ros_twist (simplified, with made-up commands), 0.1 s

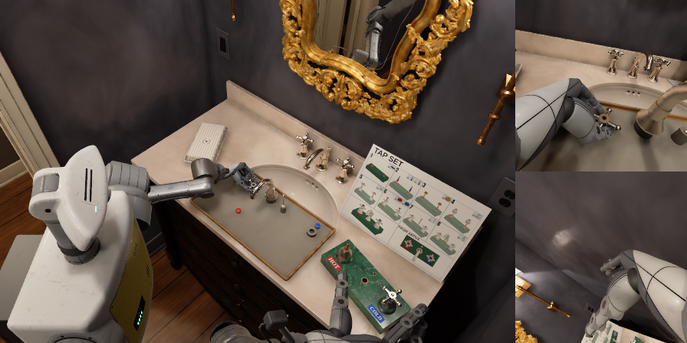R 583 -145 688, 50 85 -13, 86 -51 -3, 104, tips 9 -10 133, 25 112 135, 7 113 135, -11 113 131. L 370 640 26, 63 -24 -73, -36 -93 0, 16, tips 15 -28 135, 17 -74 135, 7 -47 80, -11 -43 71. Base. Camera 402 -435 1288, -1 67 -74, 100 0 -1

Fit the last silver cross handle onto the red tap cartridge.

right_twist: {linear: {x: 0.000, y: 0.000, z: 0.000}, angular: {x: 0.00, y: 0.00, z: 0.00}}
right_gripper: {position: 0.104}
right_thumb: {thumb_x: 0.000, thumb_y: 0.000, thumb_z: 0.000}
right_index: {index_x: 0.000, index_y: 0.000, index_z: 0.000}
right_middle: {middle_x: 0.000, middle_y: 0.000, middle_z: 0.000}
right_ring: {ring_x: 0.000, ring_y: 0.000, ring_z: 0.000}
left_twist: {linear: {x: 0.000, y: 0.000, z: 0.000}, angular: {x: 0.00, y: 0.00, z: 0.00}}
left_gripper: {position: 0.008}
left_thumb: {thumb_x: 0.000, thumb_y: -0.015, thumb_z: 0.000}
left_index: {index_x: 0.000, index_y: 0.036, index_z: 0.000}
left_middle: {middle_x: 0.000, middle_y: 0.000, middle_z: 0.000}
left_ring: {ring_x: 0.000, ring_y: 0.000, ring_z: 0.000}
cmd_vel: {linear: {x: 0.000, y: 0.000}, angular: {z: 0.00}}
